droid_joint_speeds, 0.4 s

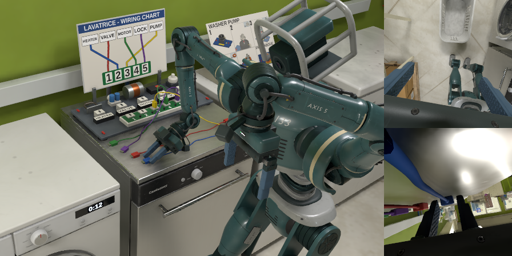R joints 149 75 126 123 -77 -58 -24, 279 -416 16, 85 14 -50, -17 99 0, 30. L joints -23 141 47 79 135 -107 27, 418 295 477, 0 0 -100, 0 -100 0, 110. Torso joints 432. Base. Camera 950 920 1081, -45 -72 -53, -87 49 8

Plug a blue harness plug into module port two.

[0.00, -0.01, 0.00, 0.00, 0.00, 0.02, 0.03, 0.99, 0.00, 0.00, 0.00, 0.00, 0.00, 0.00, 0.00, 0.00, 0.000, 0.000, 0.000, 0.000]
